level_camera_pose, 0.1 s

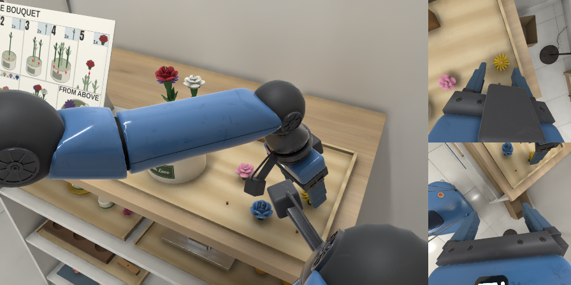R 110 391 215, 7 88 48, 79 -34 51, 94. L 163 474 461, 35 91 21, 51 0 -86, 58. Base. Camera 1375, 0 62 78, 100 1 0
R527598304507588548579466551094 L541618365535591521551500414058 B500500500

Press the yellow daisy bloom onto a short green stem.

R528598304 L543622366535591521551500414055
